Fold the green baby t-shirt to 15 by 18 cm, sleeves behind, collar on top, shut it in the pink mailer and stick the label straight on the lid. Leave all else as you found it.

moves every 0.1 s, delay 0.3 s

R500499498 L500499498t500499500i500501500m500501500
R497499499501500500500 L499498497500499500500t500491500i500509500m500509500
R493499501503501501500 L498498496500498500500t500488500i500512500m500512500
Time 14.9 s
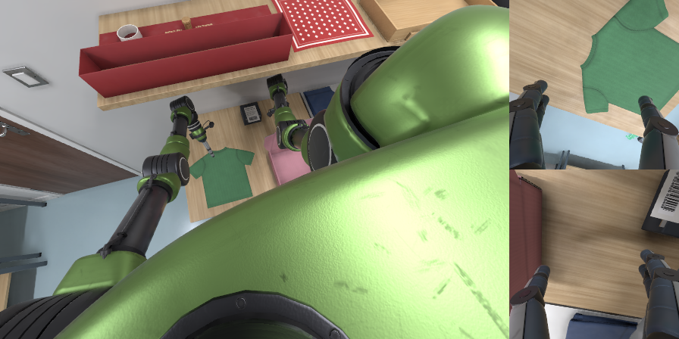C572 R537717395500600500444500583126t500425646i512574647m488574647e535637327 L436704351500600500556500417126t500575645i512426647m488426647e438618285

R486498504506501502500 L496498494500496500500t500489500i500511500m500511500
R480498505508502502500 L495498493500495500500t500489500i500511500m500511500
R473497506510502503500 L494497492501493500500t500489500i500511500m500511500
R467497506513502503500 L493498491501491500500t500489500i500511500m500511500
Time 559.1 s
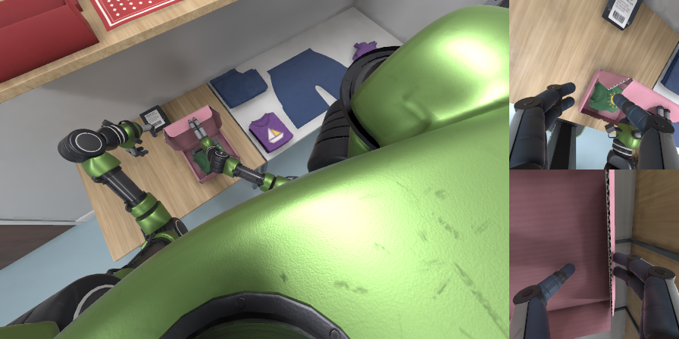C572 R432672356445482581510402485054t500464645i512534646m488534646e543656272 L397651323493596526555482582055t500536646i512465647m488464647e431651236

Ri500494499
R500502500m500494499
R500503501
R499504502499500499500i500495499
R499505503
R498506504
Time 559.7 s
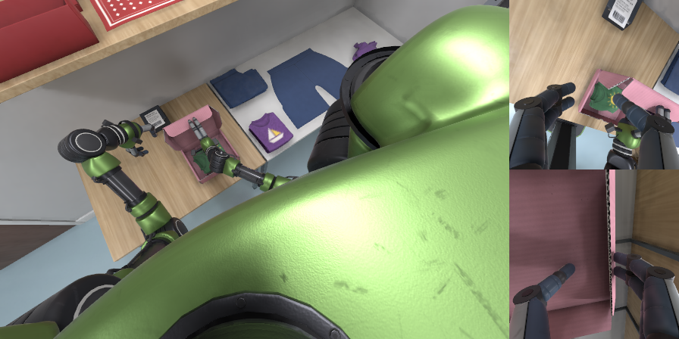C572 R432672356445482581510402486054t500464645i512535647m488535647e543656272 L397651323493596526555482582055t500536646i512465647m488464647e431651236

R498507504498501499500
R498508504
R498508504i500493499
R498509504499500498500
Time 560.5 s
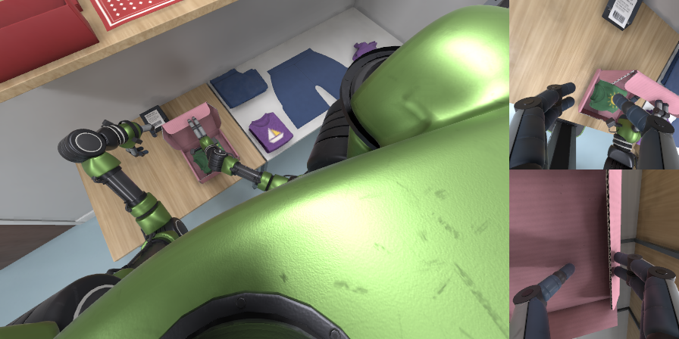C572 R431675358445484582509401487055t500464645i512536647m488536647e540656273 L397651323493596526555482582055t500536646i512465647m488464647e431651236

R501504501
Rm500495499
Ri500501500m500499500
Ri500504501m500504501
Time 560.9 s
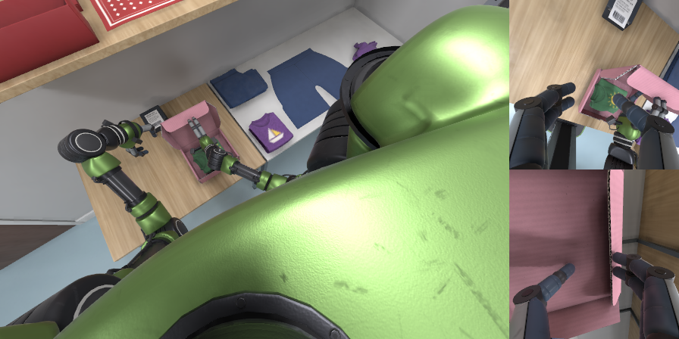C572 R430676359445486582508401488054t500464645i512534646m488534647e539656274 L397651323493596526555482582055t500536646i512465647m488464647e432651236

Ri500505501m500505501
Rm500504500
hold
hold
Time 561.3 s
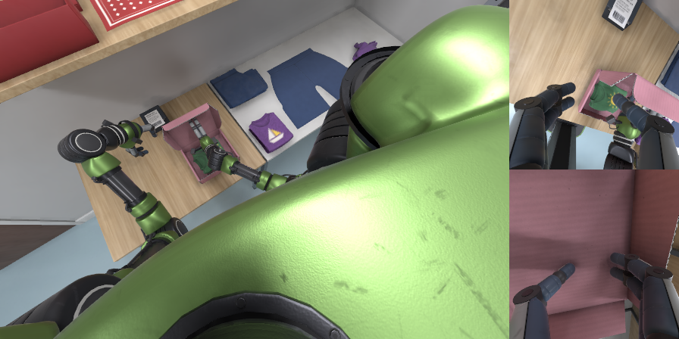C572 R430678359445486582508401489051t500464645i512532646m488531646e540656274 L397651323493596526555482582055t500536646i512465647m488464647e432651236

R504499495499500500500m500501500 L500500500
R508499491498500500500 L499501500
R515499484496499501500 L498502501
R520498480495499502500 L498503501500499500500
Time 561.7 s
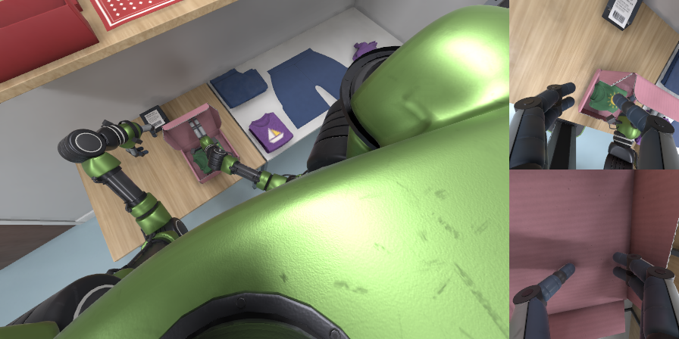C572 R430678359445486582508401489054t500464645i512535647m488535646e539656274 L397651323493596526555482582055t500536646i512465647m488464647e432651236

R524498477494499503500 L497504502
R525497477493500504500 L497505502500500499500
R523497482490500505500 L497506502
R519496487487501505500 L497506502
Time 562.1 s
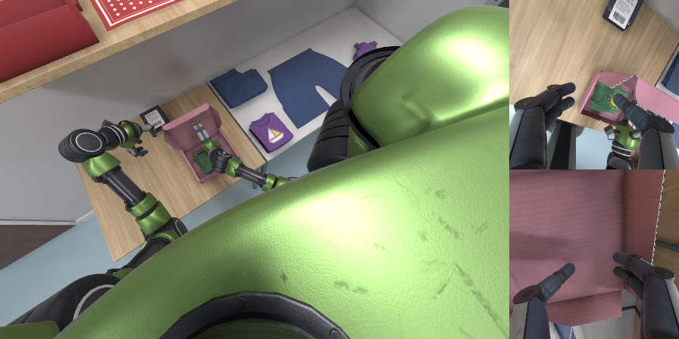C572 R436677354444490582509401494054t500464645i512535647m488535646e545656271 L397652323493596526555482582055t500536646i512465647m488464647e432651236

R516495492484501505500 L496507502500500499500
R516495494483502506500 L496507503501500498500
R517495497483502506500 L496507503
R518494499483502506500 L497506503501500498500
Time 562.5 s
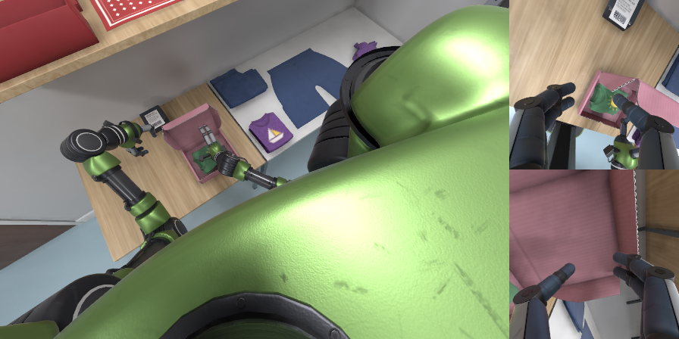C572 R443677348445498583515401508054t500464645i512535647m488535646e554654267 L395655325494596526555481582055t500536646i512465647m488464647e431651236

R519494502483501506500 L497506502
R519494503483501506500 L497506502500501499500
R518493505483502506500 L496506503499501499500
R517493506483502506500 L496506504
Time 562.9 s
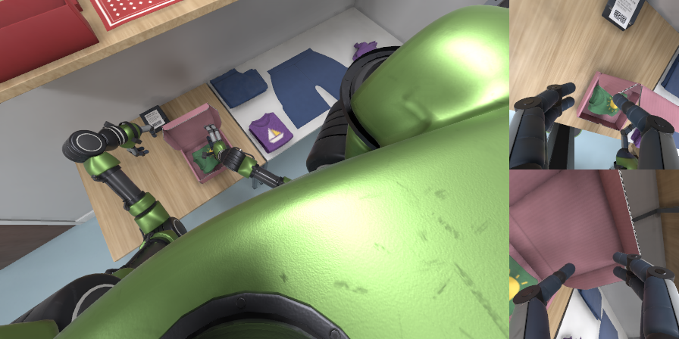C572 R449675347446512584522407528054t500464645i512535647m488535646e558653264 L394657326496596527554479582055t500536646i512465647m488464647e430651236

R517494508483502506500 L496506504500500498500
R516494509483502506500 L496506503
R516493510483502506500 L496506503500500498500
R515493510483502506500 L497506504
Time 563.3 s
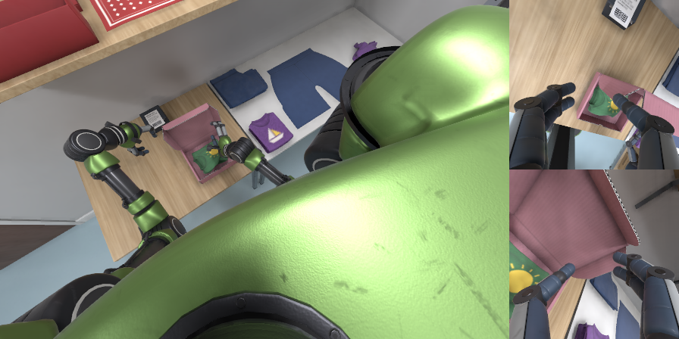C572 R455673349447526580530417547054t500464645i512535647m488535646e558653260 L392660327498597526555479581055t500536646i512465647m488464647e429650237

R513494510483502506500 L497506504
R511495510484502506500 L497505504500500499500
R510495510484503505500 L497505504
R509495510484505504500 L496504505500500499500
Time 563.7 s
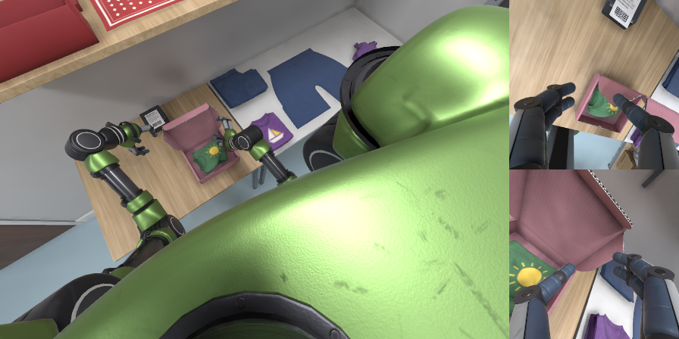C572 R461672352446539575537431562054t500464645i512535647m488535646e554653258 L391662329500597526554478581055t500536646i512465647m488464647e428650238

R508495511484508504500 L496504506500500499500
R507495511485509503500 L496504506
R507496511485510503500 L496504507500500499500
R507495511485510502500 L496504507
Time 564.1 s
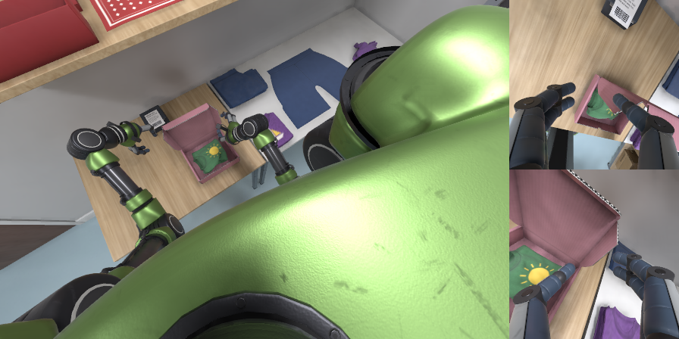C572 R464670356446550568544447573054t500464645i512535647m488535646e549654260 L389664331501597526554478581055t500536646i512465647m488464647e427649239

R507496512485510503500 L497503508
R507495512485510503500 L498503508
R507496512485509503500 L498503508500500500500
R506495512485509503500 L499503507500500499500
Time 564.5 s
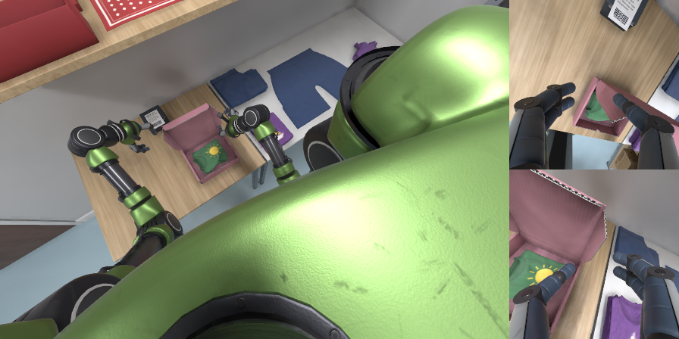C572 R467669360452560564554463575054t500464645i512535647m488535646e544655265 L388666333503597525554477581055t500536646i512465647m488464647e426648241

R506495513485510502500 L500502506
R505496513485510502500 L501501505
R505496513484510502500 L503501505
R504496512485510503500 L504501504
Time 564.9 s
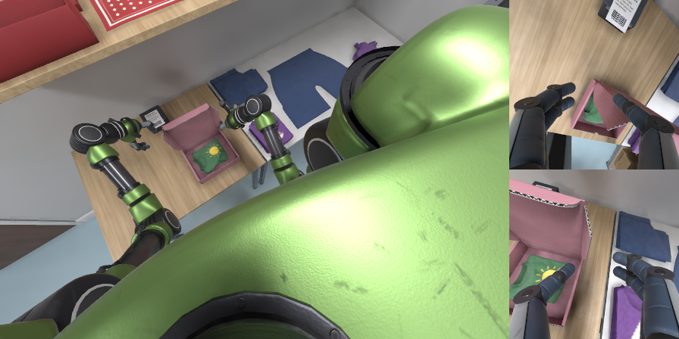C572 R469668364457570557564479574054t500464645i512535647m488535646e540656272 L387667336503597525554477581055t500536646i512465647m488464647e425647243

R504497512485510503500 L505501504499500500500
R503497511485509503500 L504500504
R503497511485509503500 L505500504
R502497511485510503500 L505501504
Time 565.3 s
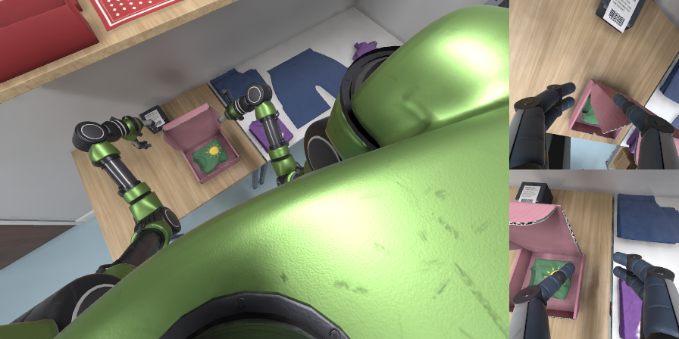C572 R471666373461578549572493569054t500464645i512535647m488535646e537654285 L388667343504597525554477581055t500536646i512465647m488464647e425645249

R501498511485510503500 L505501504
R500498511485510502500 L505501505
R498498511485510501500 L506500505
R494499512486510499500 L507500505499499501500
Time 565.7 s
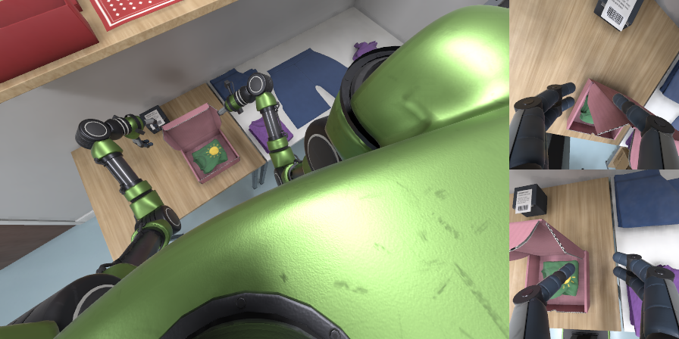C572 R472665377463585538580508560054t500464645i512535647m488535646e535653292 L389667345504597524554478581055t500536646i512465647m488464647e425645250

R489500515486511498500 L507500504
R485500518486511497500 L507500504
R482501519486511497500 L508500504
R480501520487511497500 L509500504
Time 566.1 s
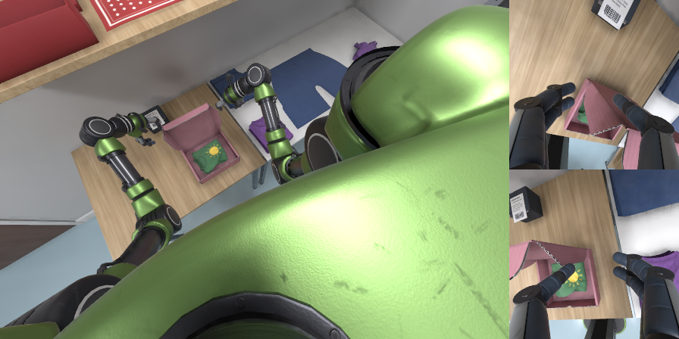C572 R470665382466591524587520544054t500464645i512535647m488535646e532651300 L392667347503597524553479582055t500536646i512465647m488464647e425645251

R480502517488511497500 L509500504
R480501513489510497500 L509500504499500500500
R478502503493507498500 L510500504
R474502492497504498500 L511500503
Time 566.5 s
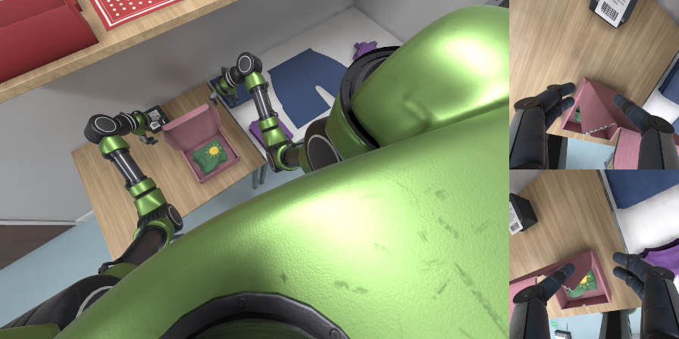C572 R464666389473595512593523528054t500464645i512535647m488535646e527647311 L394668349503597523553479582055t500536646i512465647m488464647e427645251

R473503483500502498500 L511499502
R474502480 L509499501
R478501481500500499500 L507499501
R483501484500500499500 L506500501
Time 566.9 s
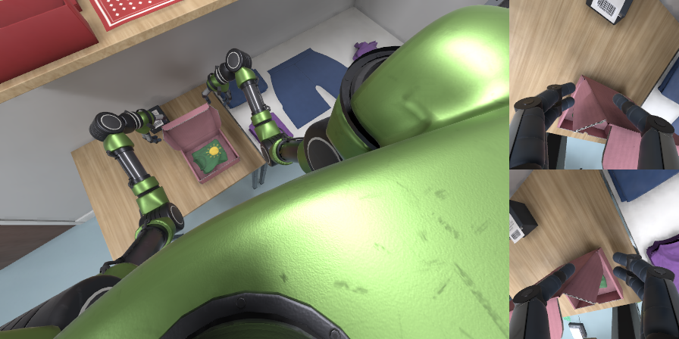C572 R456667389477597506596522518054t500464645i512535647m488535646e522644316 L398668350502597522553480582055t500536646i512465647m488464647e428645252

hold
R496500495
R500499498
hold
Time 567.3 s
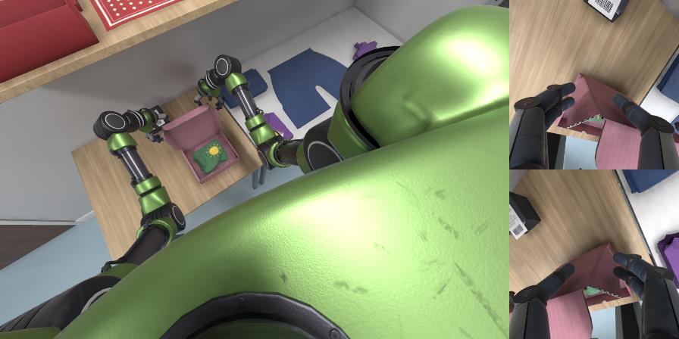C572 R448668384478597506596520518054t500464645i512535647m488535646e519645313 L400668352503597522553480582055t500536646i512465647m488464647e429645252

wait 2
R500500498500501500500 L502499499500499500500
R499500497500502500500 L503499500500498500500
R497499495500503500500 L505499501499497500500
R496499493500503500500 L507499501500497500500
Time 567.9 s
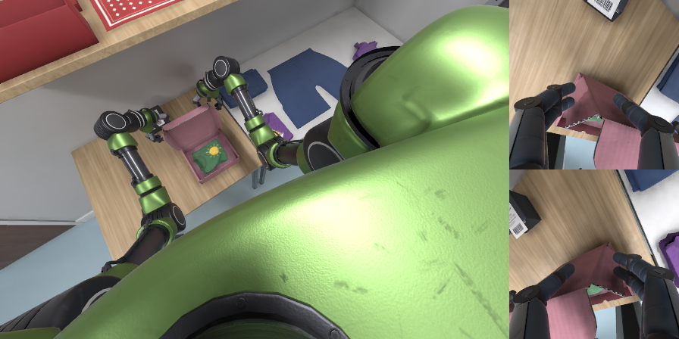C572 R448668383478597506596520518054t500464645i512535647m488535646e519645313 L400668351503597522553480582055t500536646i512465647m488464647e429645252

R496499491499504500500 L509499500500496500500
R496499490499504501500 L511499499501496499500
R497499488500503503500 L511499497502497499500
R499500487500501504500 L512499495503499498500m500502500
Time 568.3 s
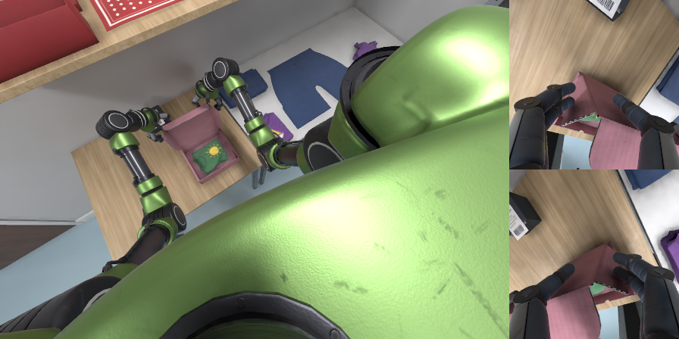C572 R447668382479597507597520515055t500464645i512535647m488535646e519646311 L402668352502598522551480584055t500536646i512465647m488464647e430645252

R502500486500499504500m500497500 L512500493504500499500m500503500
R503500487501499504500m500496500 L512500492505501499500
R505501488501499505500m500495500 L510501492505501499500m500505499
R505501488501499505500m500494500 L509501491505502499500m500506499
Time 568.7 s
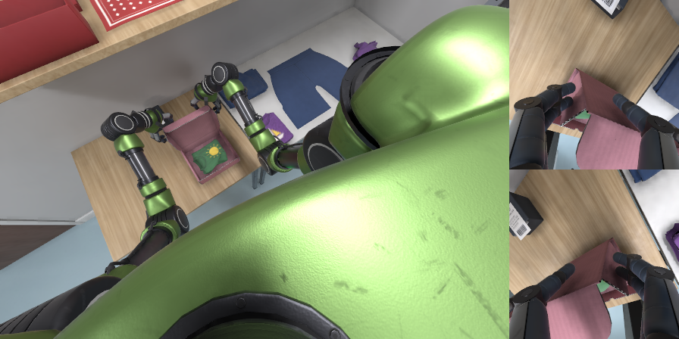C572 R446668379477597507597522512056t500464645i512535647m488538647e520647308 L405668352502597523547479585056t500536646i512465647m488462647e432647250

R506502488501498505500 L508501490505502499500m500506499
R507502488501498505500m500493500 L508502489505502499500m500507499
R508503488501498505500 L508502489505502499500
R508503489501499505500 L507503488505501499500m500507499
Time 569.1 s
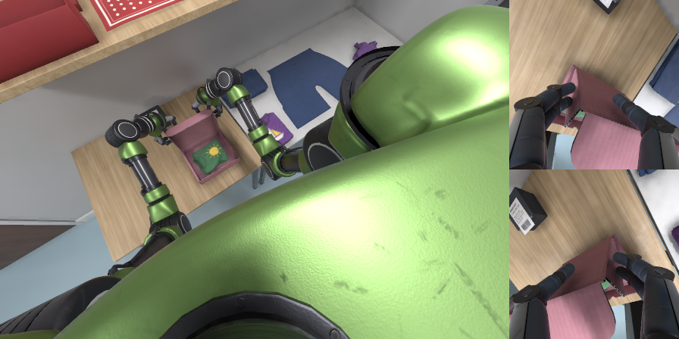C572 R447668375472596507595527513056t500464645i512535647m488539647e524649304 L409668349504596528548473584056t500536646i512465647m488462647e434649245

R508504489501498504500m500494499 L507503488505501500500
R508504489501498504500 L507504488504502500500m500507500
R508504489501498505500 L507504488504502500500m500507500
R507504489502499505500 L507504489505502499500
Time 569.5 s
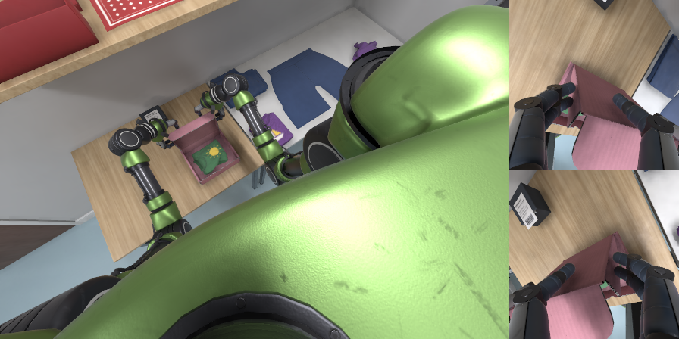C572 R449669371466594508593533516055t500464645i512535647m488536647e527651299 L411669345505594535550468580055t500536646i512465647m488463646e437651239

R507504489502499504500m500496500 L507504489505502500500
R507504489502498503500 L507504490504502500500
R507505489502498503500 L507505490504502501500
R507505489502498504500m500497500 L507506490504501501500m500504500
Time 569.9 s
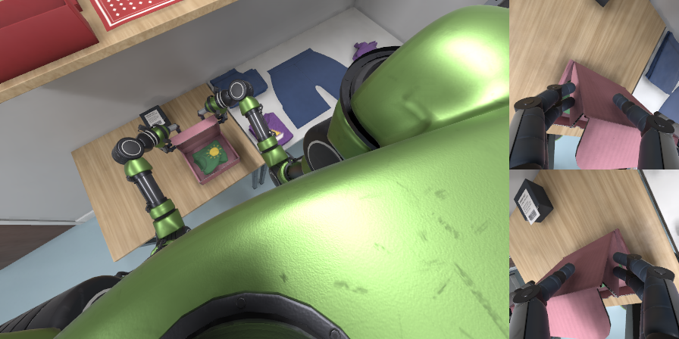C572 R452672363461591509591537519054t500464645i512535647m488534646e530654289 L413672337506592539552464577054t500536646i512465647m488465646e439654228

R506506489502498504500 L508506490504501501500
R506506489502498503500 L508506490504502500500m500503500
R506507489502499503500 L507506490504502500500
R506507490502499503500m500498500 L507506490504502501500
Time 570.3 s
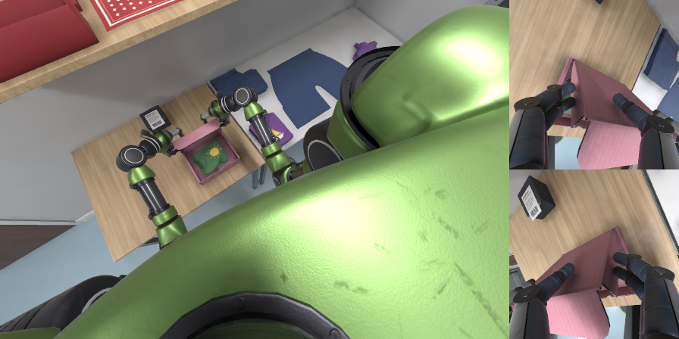C572 R454674359457590511589540522054t500464645i512535647m488534647e534655285 L415674333506590544554460574053t500536646i512465647m488466646e442655223

R506506491502499503500 L506506491m500503500
R505505492502498503500 L506505492503501501500m500502500
R504504493 L505504494
R503503495 L503503496502501500500
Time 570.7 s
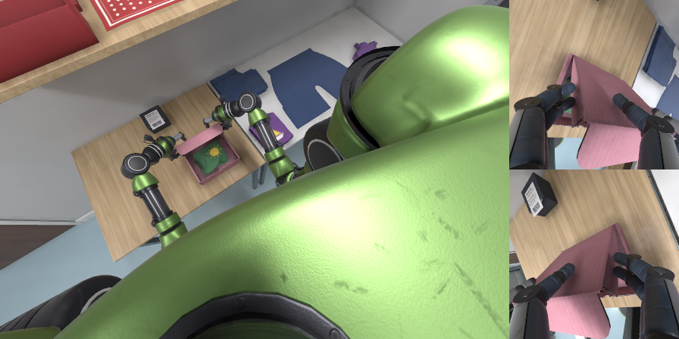C572 R456676357454588512587542525054t500464645i512535647m488535647e536655280 L417675331507588547556458571054t500536646i512465647m488466647e445655218

R502502497500500501500 L502502498
hold
Lm500501500
R500500499m500498500 L501500499
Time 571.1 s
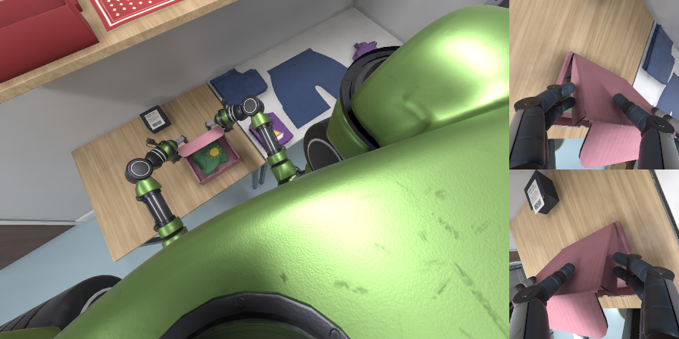C572 R457677354451586513585544527054t500464645i512535647m488535647e538656277 L419677328506587550557456569054t500536646i512465647m488466647e446656215

hold
hold
R501500498 L501501498
R502502497500500501500m500499500 L502502497501500500500
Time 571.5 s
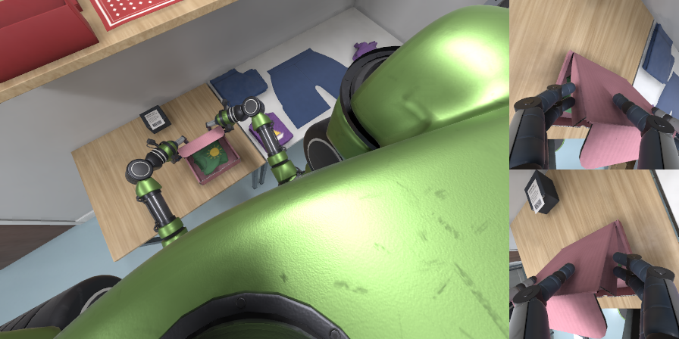C572 R457678354450586513585545527054t500463645i512535647m488535647e538656276 L419677328506586550558456569054t500536646i512465647m488465647e447656214

R503503495 L503503495502500499500
R504504493500499502500 L504504494
R505506492500499503500 L505506492503500499500m500501499
R506507491500499504500 L506507491503501499500
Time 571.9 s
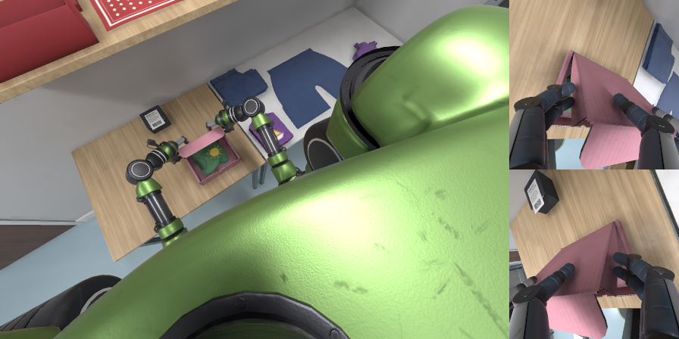C572 R458678354451586513585545527054t500463645i512535647m488535647e538656276 L419678328506586550558456569054t500536646i512465647m488465647e447656214

R507508490500499504500 L506508490503501499500
R507508490501499503500 L506508490503501499500
R506509490501499503500 L507509490503501500500m500502500
R506509490502498503500 L507509490503502500500
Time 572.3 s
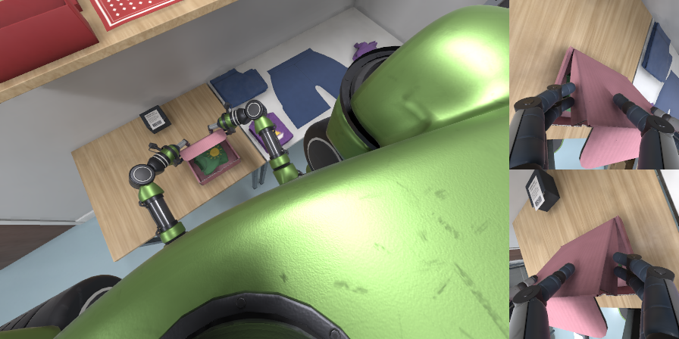C572 R459680351448584512583548528055t500463645i512535647m488536647e540656273 L421680325508585553557453567055t500536646i512465647m488464646e449656210

R506509491502498503500 L507509490503502501500
R506509490502498502500m500497499 L507509491503502501500
R506509491502498502500 L507509491503502501500m500503501
R506509491503498502500 L506509491503502501500
